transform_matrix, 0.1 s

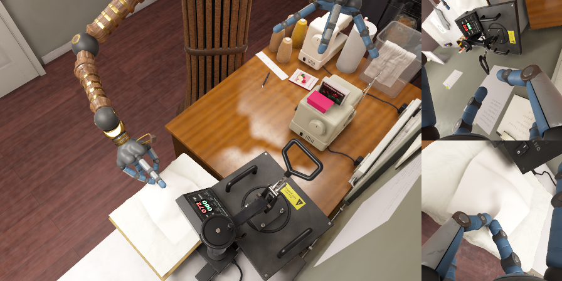R 842 -314 1059, 53 47 -71, 64 -77 -3, 0, tips 0 -15 180, 137 0 165, 2 3 180, -130 0 169. L 651 255 1501, 67 -32 -67, -60 29 -74, 32, tips 0 26 179, 146 0 157, 0 -26 179, -144 0 160. Camera 1351 -124 2146, -52 3 -85, 7 100 0
right matrix: 0.556 0.639 0.532 0.842 0.437 -0.769 0.466 -0.314 0.707 -0.026 -0.707 1.059; gripper: 0.000; thumb: 0.000 -0.015 0.180; index: 0.137 0.000 0.165; middle: 0.002 0.003 0.180; ring: -0.130 0.000 0.169
left matrix: -0.427 -0.604 0.673 0.651 -0.904 0.287 -0.316 0.255 -0.002 -0.744 -0.669 1.501; gripper: 0.032; thumb: 0.000 0.026 0.179; index: 0.146 0.000 0.157; middle: 0.000 -0.026 0.179; ring: -0.144 0.000 0.160

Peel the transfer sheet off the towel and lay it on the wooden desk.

right matrix: 0.556 0.640 0.531 0.822 0.437 -0.768 0.468 -0.331 0.707 -0.028 -0.706 1.076; thumb: 0.000 -0.010 0.177; index: 0.137 0.000 0.166; middle: 0.000 -0.001 0.177; ring: -0.130 0.000 0.170
left matrix: -0.427 -0.604 0.673 0.651 -0.904 0.288 -0.316 0.255 -0.003 -0.743 -0.669 1.501; gripper: 0.033; thumb: 0.000 0.027 0.179; index: 0.146 0.000 0.158; ring: -0.147 0.000 0.157
